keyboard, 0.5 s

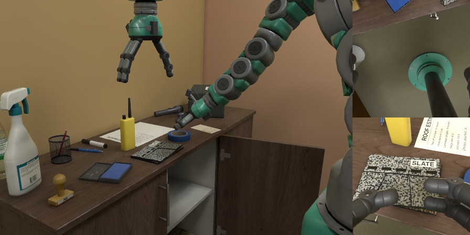R 2 330 1077, -74 64 20, 27 2 96, 27, tips 0 -22 129, 12 21 131, -12 21 130. L -76 102 805, 0 100 0, 77 0 63, 126, tips 0 75 145, 12 -74 147, -12 -74 147. Camera 1128, 0 26 96, 100 0 0

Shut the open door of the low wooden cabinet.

R> d116 f20 w60 k4 e10 l8
